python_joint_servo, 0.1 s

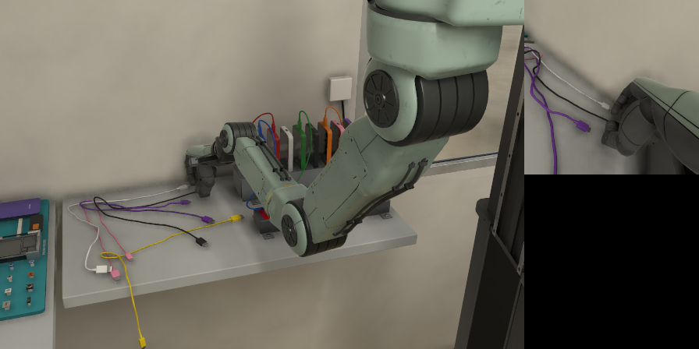R joints 67 31 70 10 -53 -4, 424 -665 860, 19 -12 -97, 43 -88 19, 6, tips 22 38 128, 24 74 130, 8 53 89, -13 48 80. Torso joints 645. Camera 285 672 1612, -2 -88 -47, -100 2 -1
arm.servo_j([1.168, 0.544, 1.215, 0.172, -0.927, -0.068])
arm.gripper.move(0.006)
arm.move_thumb(0.022, 0.038, 0.128)
arm.move_index(0.024, 0.074, 0.130)
arm.move_middle(0.008, 0.053, 0.089)
arm.move_ring(-0.013, 0.048, 0.080)
torso.move(0.645)

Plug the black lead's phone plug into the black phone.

arm.servo_j([1.167, 0.543, 1.188, 0.178, -0.901, -0.080])
arm.move_thumb(0.023, 0.038, 0.129)
arm.move_ring(-0.013, 0.049, 0.079)
